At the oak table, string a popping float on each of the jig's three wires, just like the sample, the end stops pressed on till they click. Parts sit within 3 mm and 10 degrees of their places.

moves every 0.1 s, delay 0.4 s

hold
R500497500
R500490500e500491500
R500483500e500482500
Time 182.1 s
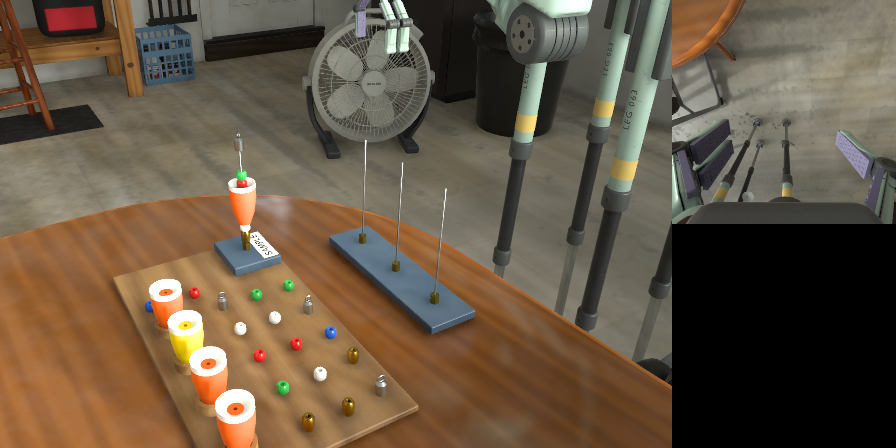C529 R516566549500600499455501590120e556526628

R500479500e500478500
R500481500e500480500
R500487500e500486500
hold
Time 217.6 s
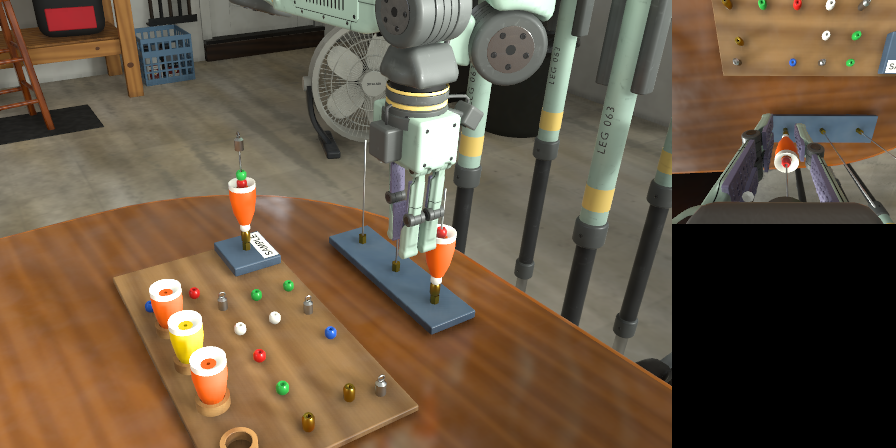C529 R514586407501600501450500586027e473530487

R469516471
R470517472
R472518473
R474519475
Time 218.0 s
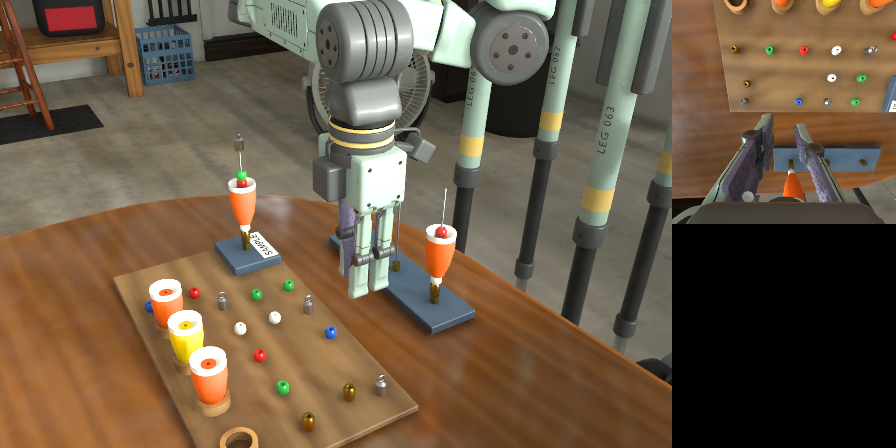C529 R500592395501600501450500586027e473534480

R478517479
R486512486
R492508492
hold
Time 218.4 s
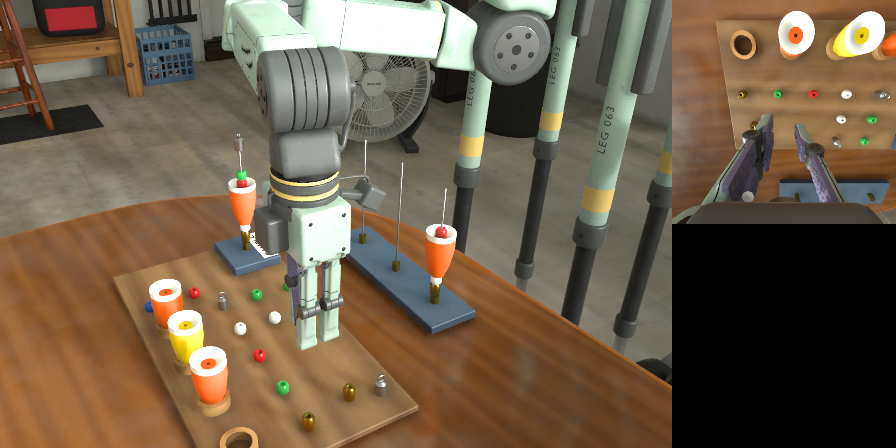C529 R487600383501600501450500586027e474539472

hold
hold
hold
R500512500
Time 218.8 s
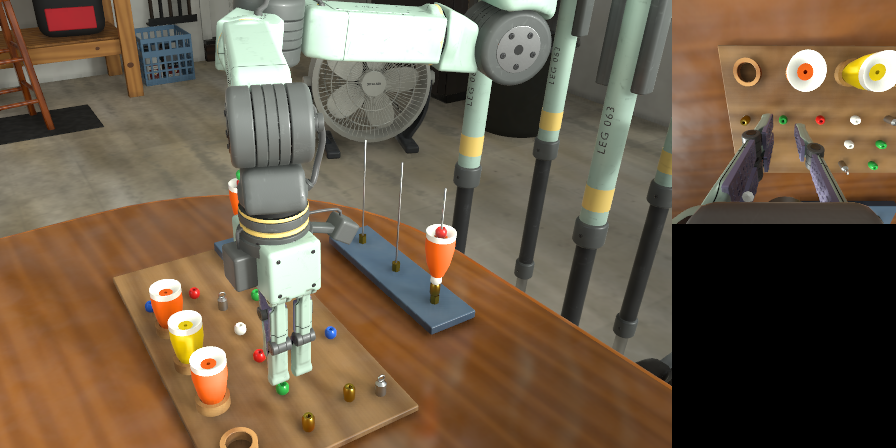C529 R483604379501600501450500586027e474542469

R500522500500500500497
R500521500
R500513500500500500483
R500507500
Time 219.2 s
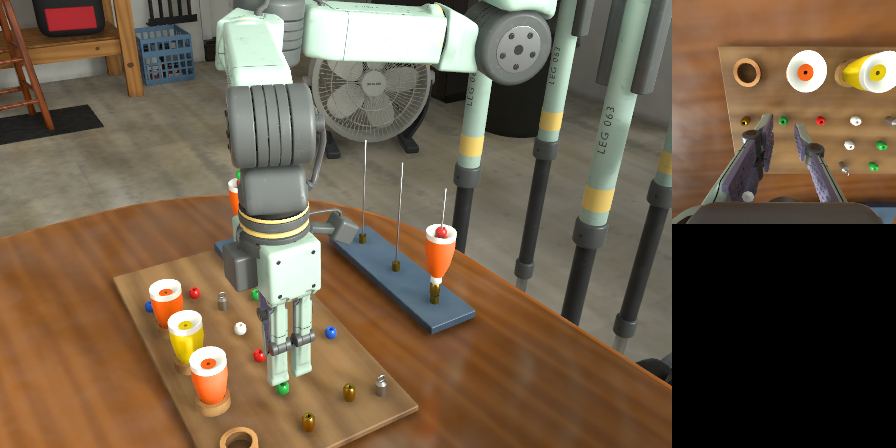C529 R483605379500600500450500586027e474543469

hold
R500501500
hold
hold
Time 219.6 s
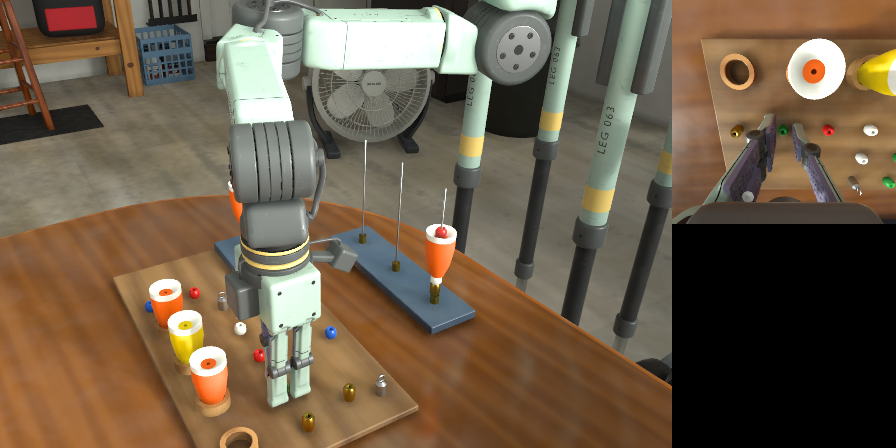C529 R483612379500600500450500586014e474546469

R501490501
R503478502
R507467505
R512462510
R517459515
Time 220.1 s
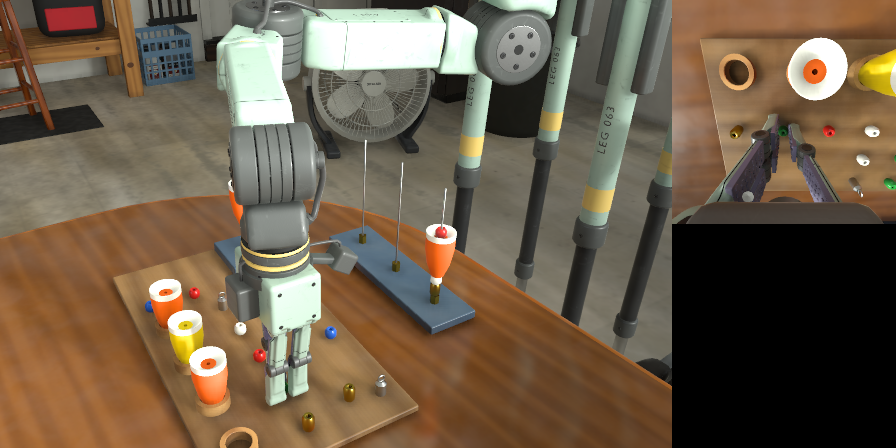C529 R483612379500600500450500586012e474545469

R523461520
R527463523500500500500
R529466525
R531469526
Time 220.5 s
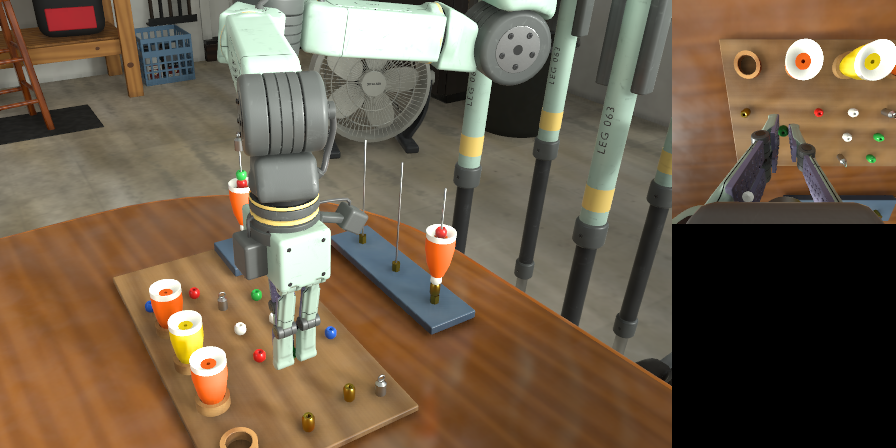C529 R487597383500600500450500586012e474537473

R533471528
R534474528
R534475529
R535478530
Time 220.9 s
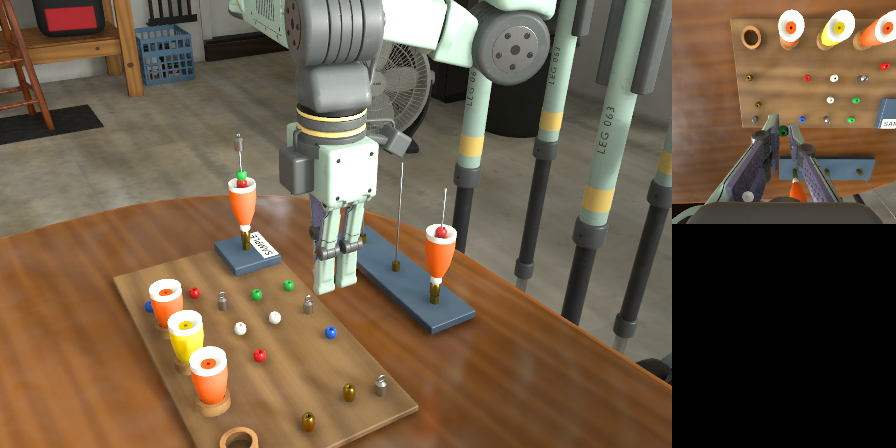C529 R499581393499600499450500586011e474527480

R535482530
R531488527
R527493522
R519498515
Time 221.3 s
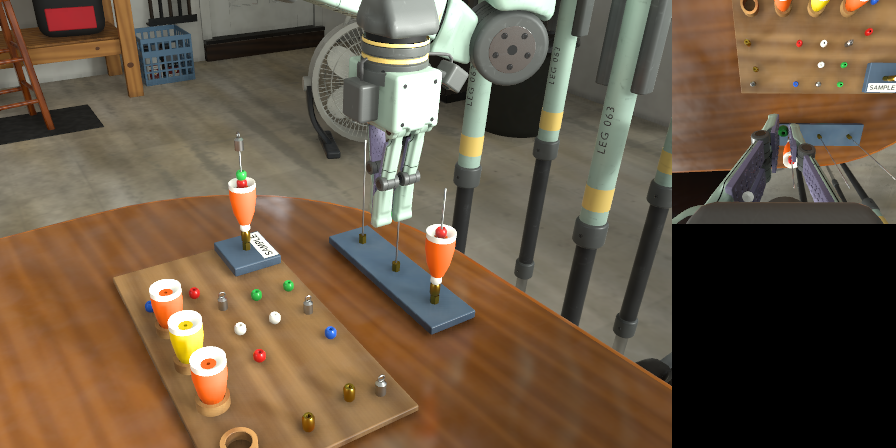C529 R514569405499600499450500586011e476520487

R511502508
R505503504
hold
hold
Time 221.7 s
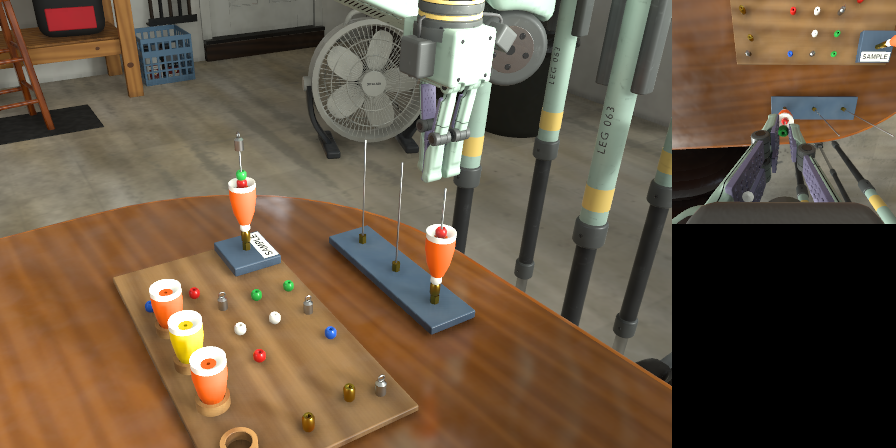C529 R527564416499600499450500586011e477517490

hold
R501507500
R501513500
R500513500
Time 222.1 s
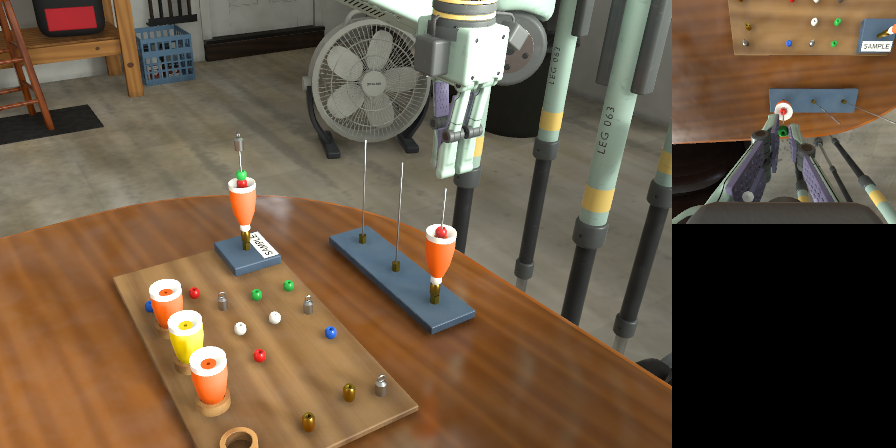C529 R528565418500600500450500586011e476517490

R500511500
R500513500
R500517500
R500522500
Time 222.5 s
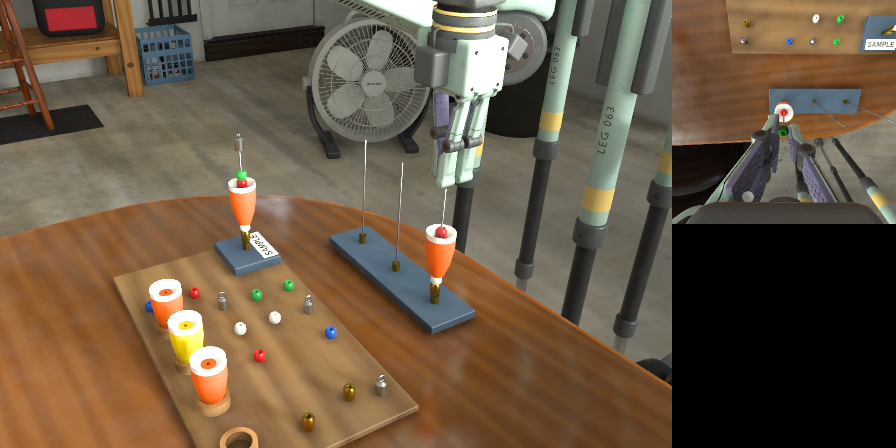C529 R529569418500600500450500586011e476519490

R500524500
R500518500
R499510500500500500515
R500505500
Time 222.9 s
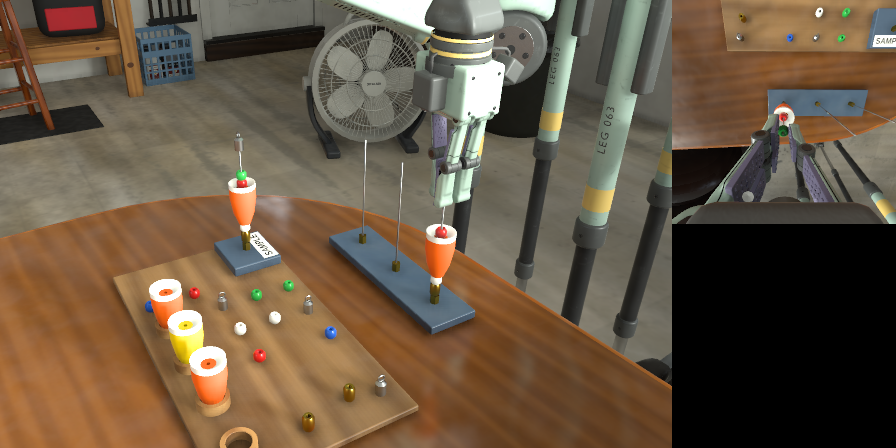C529 R529577418500600500450500586011e475522490

R500502500
R500501500
hold
hold
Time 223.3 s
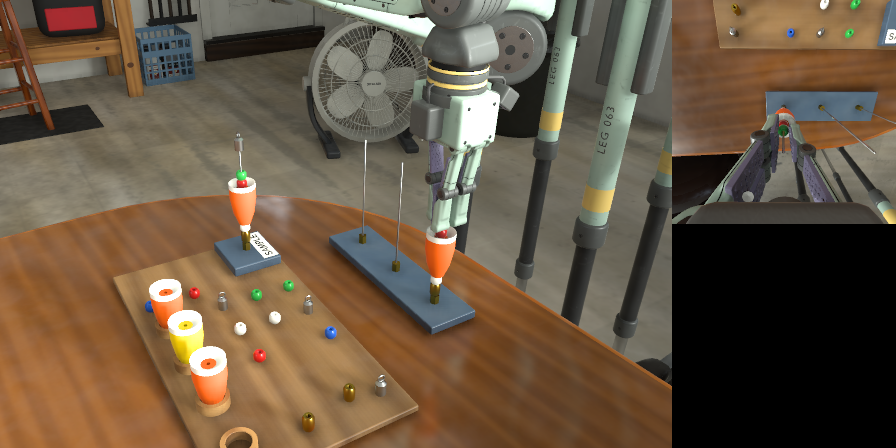C529 R529583418500600500450500586018e474525489

hold
R493499493
R485499484
R483503472500502500500
R485508462500505500500
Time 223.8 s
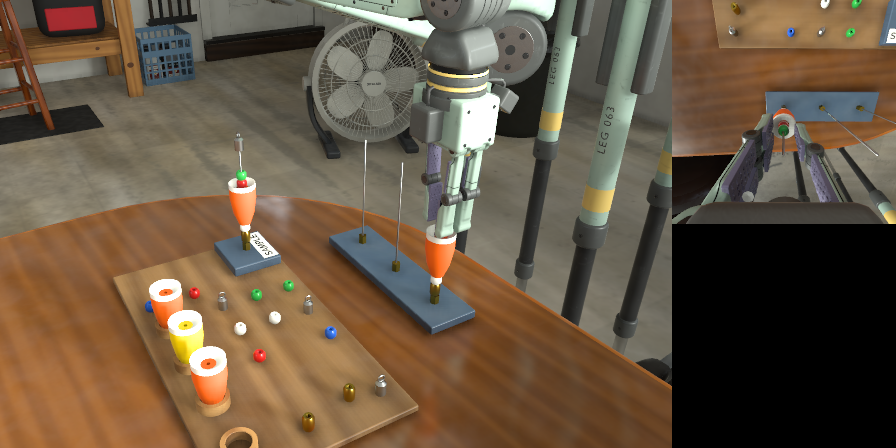C529 R529583418500600500450500586027e474525489

R487515456500506500500
R487521454499506500500
R485525456499505501500
R483526460499505501500
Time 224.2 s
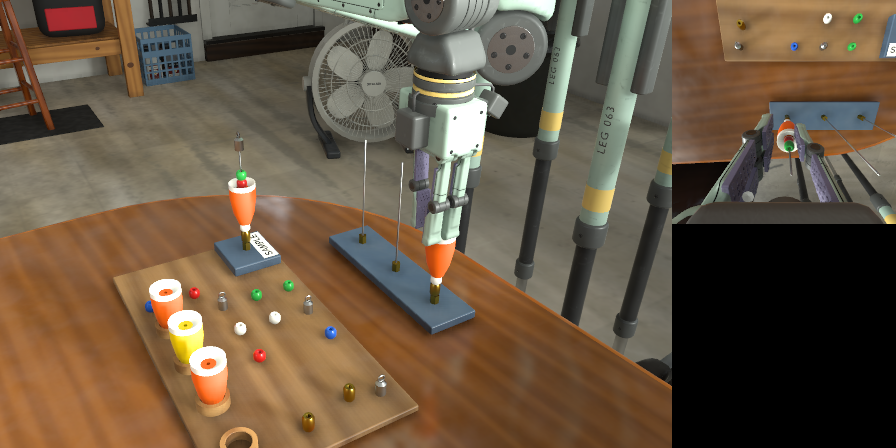C529 R523584409500600500452500587027e474526483

R483525467499505500500
R483523475499505500500
R487518483499506501500
R493512490499506501500
